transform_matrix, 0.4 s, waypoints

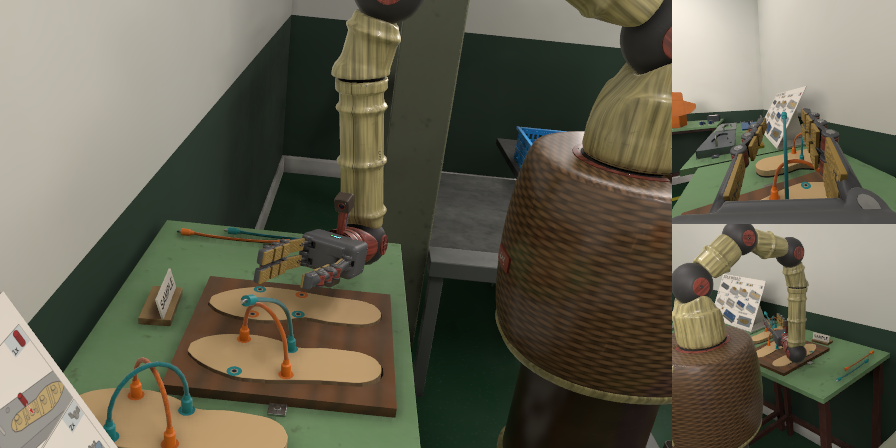R 552 199 158, 42 88 22, 90 -43 1, 56. Camera 537 1000 589, -5 -91 -41, -100 1 9
matrix: -0.102 0.902 0.421 0.552 -0.200 -0.433 0.879 0.199 0.975 0.006 0.224 0.158; gripper: 0.056

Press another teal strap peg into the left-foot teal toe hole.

matrix: -0.127 0.903 0.411 0.554 -0.258 -0.430 0.865 0.209 0.958 0.003 0.288 0.166
